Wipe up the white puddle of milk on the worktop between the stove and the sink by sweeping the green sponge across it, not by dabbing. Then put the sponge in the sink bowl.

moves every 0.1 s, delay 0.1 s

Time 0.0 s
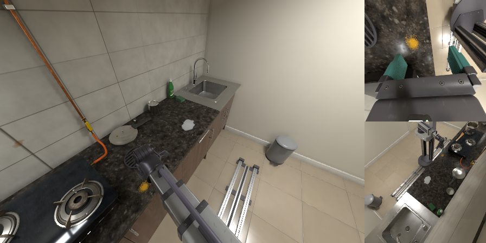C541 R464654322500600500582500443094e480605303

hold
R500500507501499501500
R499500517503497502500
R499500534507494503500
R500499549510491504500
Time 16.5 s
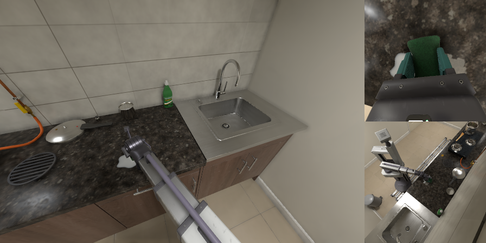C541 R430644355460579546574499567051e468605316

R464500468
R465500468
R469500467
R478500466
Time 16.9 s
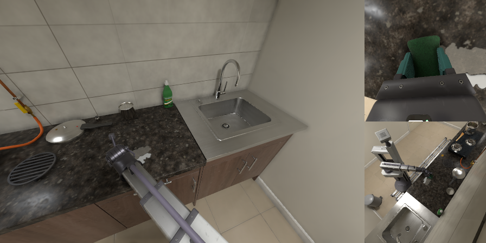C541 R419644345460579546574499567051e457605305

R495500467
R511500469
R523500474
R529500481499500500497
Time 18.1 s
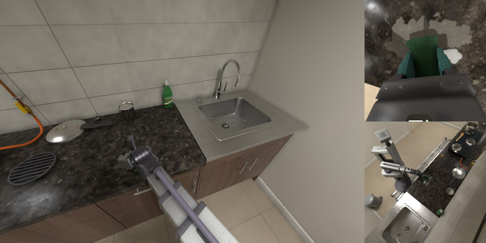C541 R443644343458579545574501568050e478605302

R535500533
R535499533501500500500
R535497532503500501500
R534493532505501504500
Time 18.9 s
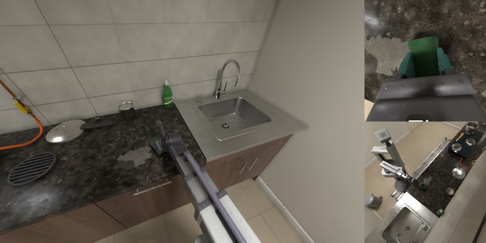C541 R469638367450568554574501567049e502605318

hold
R502497502501501501497
R500499500
R500500500500500500500
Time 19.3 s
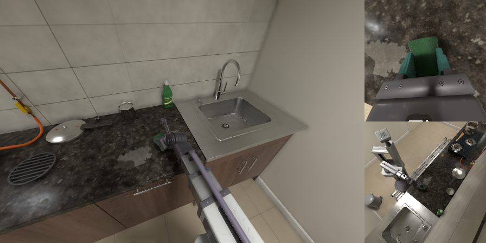C541 R472636370448563557574500567046e507605319

hold
R500500500501500500497
hold
hold
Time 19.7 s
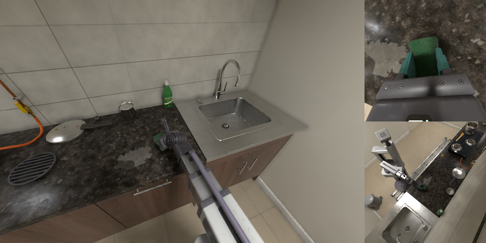C541 R472636370448563558574500567045e507605319

hold
R507501505500501501500
R515501511499503501500
R529500520499506500500
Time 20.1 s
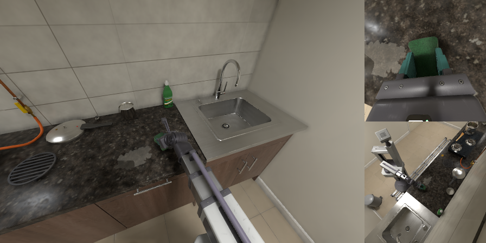C541 R473636371448563558575500567045e508605319

R539499527500508500500
R546499532500509500500
R549501534500510500500
R550500535500510500500
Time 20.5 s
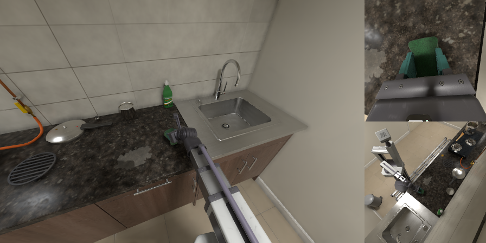C541 R486636380453563562580501560045e517605326

R550499534500510500500
R550500534500510500500
R550500534500511499500
R550500534500511499500
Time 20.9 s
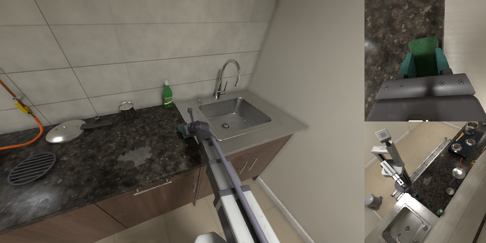C541 R509636395463563568588501547045e529605336

R550500535500511499500
R549500534500510500500
R549499534500510500500
R550499533500510500500
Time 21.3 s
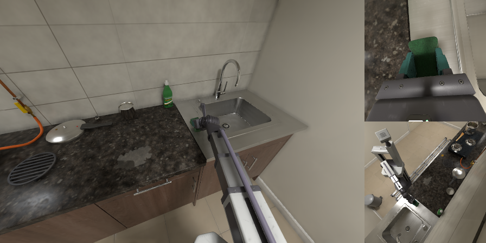C541 R528636409473563573594501534045e541605347

R550499533500510499500
R550499534500511499500
R550500534501511499500
R550500534501511500500
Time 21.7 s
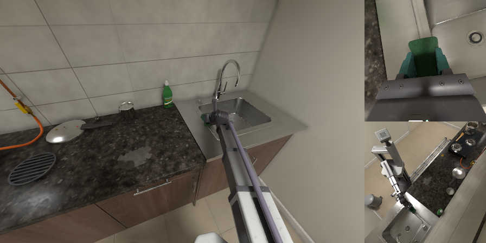C541 R548636422483563576598501521045e554605359

R549501533500510500500
R545506530495509499500
R539512525490507498500
R530517518485505498500
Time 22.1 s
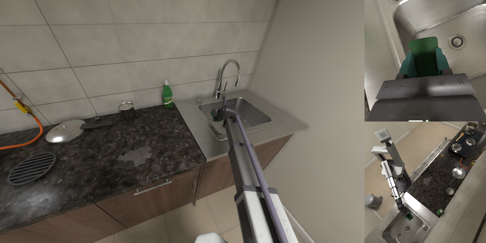C541 R567637434493566575600501508045e566605371

R520520511482503499500
R513520505481502499500
R510520503480501499500
R507519502480500499500
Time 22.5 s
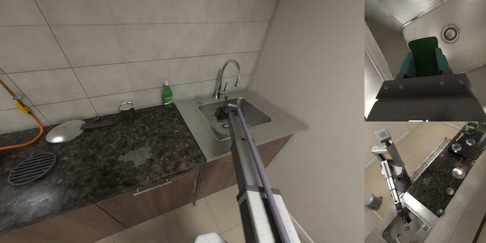C541 R575645439497582558600501504045e572605384

R506517502480500499500
R507514501480500499500
R507511501480500499500
R506509501481500499500
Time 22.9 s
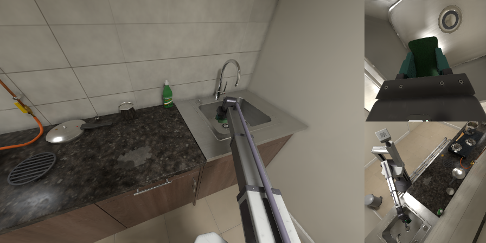C541 R578651439498594534600501504045e575605396

R504506501484500499500
R503504500490500500500
R501501500496500500500
R500500500
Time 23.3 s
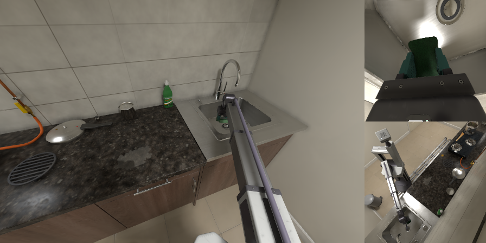C541 R579654439499599516600501504045e576605407

hold
hold
hold
hold
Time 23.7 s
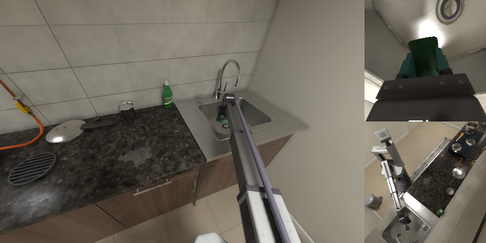C541 R579654439499599516600501504045e576605407

hold
hold
R500502500
R500507500e500507500
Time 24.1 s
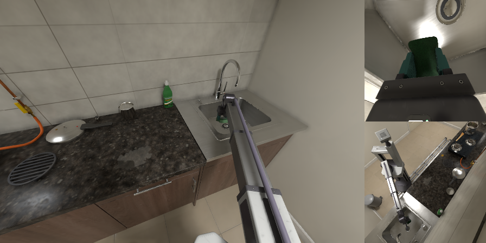C541 R579654439499599516600501504045e576605407

R500515500e499515500
R500522500e499521501
R500529500e499524502
R500531500e499524502
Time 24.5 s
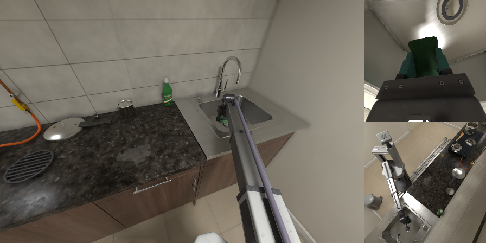C541 R579654439499599516600500504045e576604407

R500531500e500524502
R500531500e500524501
R500531500e500524501
R500531500e500524501
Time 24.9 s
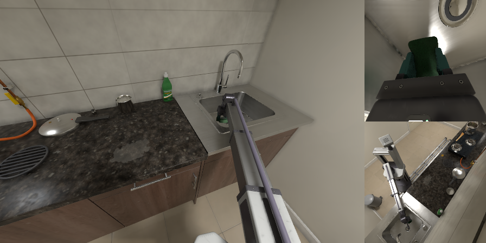C541 R579654439499599515600501504045e576604407

R500530500e500524501
R500529500e500524500
R500525500e500524499
R500518500e500518499
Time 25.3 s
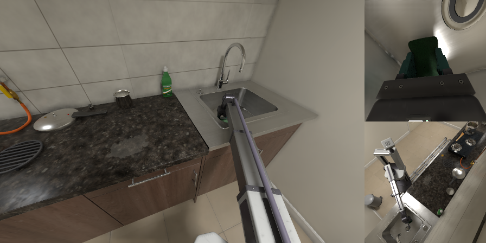C541 R579654439499599515600501504045e576604407

hold
hold
hold
hold
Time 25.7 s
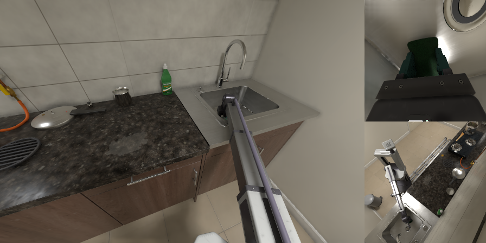C541 R579653439499599516600501504045e576605407

R500501501500500500540
R500501501500500500540
R500500500500500500540
R500500500500500500540
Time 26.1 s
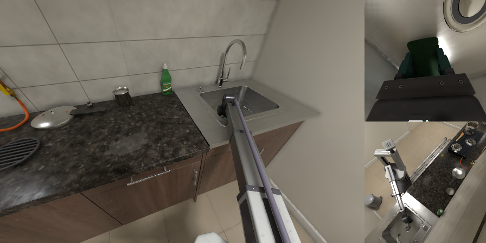C541 R579653439499599516600501504055e576605407

R500500500500500500534
hold
hold
hold
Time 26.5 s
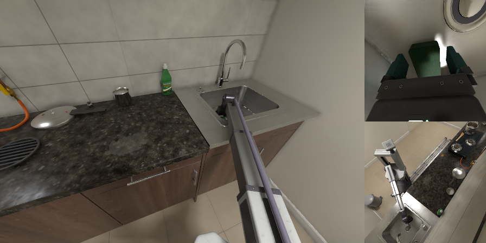C541 R579654439499599516600501504091e576605407

hold
hold
hold
hold
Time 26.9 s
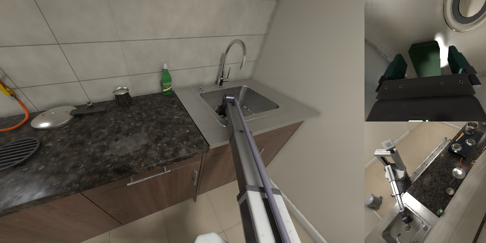C541 R579654439499599516600501504094e576605407

hold
hold
R500499500
R500495500e500495500
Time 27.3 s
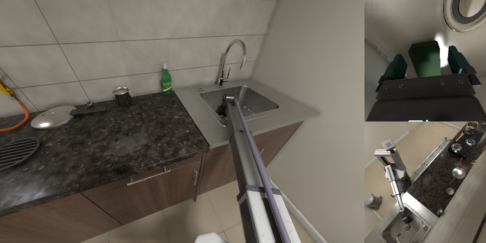C541 R579654439499599516600501504094e576605407

R500489500e500489500
R500482500e500482500
R500475500e500478500
R500470500e500476499
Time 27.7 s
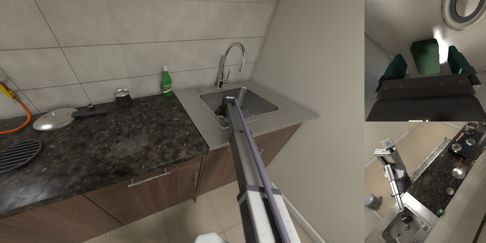C541 R579654439499599516600501504094e576607407

R500470500e500476499
R500470500e500476499
R500469500e500476500
R500470500e500476500
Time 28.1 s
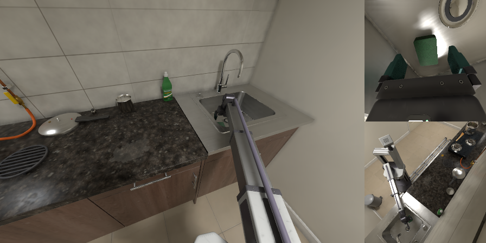C541 R579653439499599516600501504094e576607407

R500470500e500476500
R500470500e500476500
R500469500e500476500
R500470500e500476500
